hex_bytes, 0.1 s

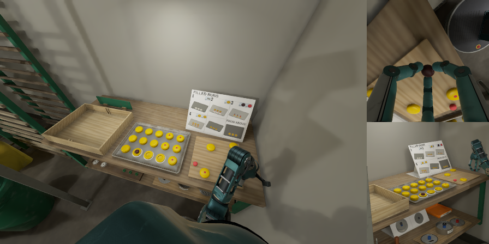R 279 645 242, 1 100 0, -99 1 -15, 23, tips 0 -20 152, 16 9 152, -18 11 152. Base. Head 47 45. Camera 1518, 0 71 71, 100 0 0

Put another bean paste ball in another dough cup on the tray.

76B8FF7C67F77FC75FF1E800800800800800800800800800800800800800800
